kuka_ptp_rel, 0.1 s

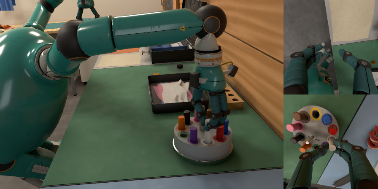R joints 99 132 -80 67 112 -92 58, 266 -745 108, -1 -4 -100, -12 -99 4, 7, tips 0 -11 145, 12 14 146, -12 12 146. L joints 145 85 -70 108 -58 113 17, 426 245 232, 1 0 -100, 71 -71 0, 42, tips 0 30 146, 12 -29 147, -12 -29 146. Torso joints 295. Base. Camera -164 -1115 433, 51 76 -40, 81 -58 -7

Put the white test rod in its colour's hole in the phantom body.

R: PTP_REL {A1 0.03, A2 0.04, A3 -0.28, A4 0.17, A5 0.09, A6 0.27, A7 0.04}
R: GRIP(0.0)
L: GRIP(42.0)
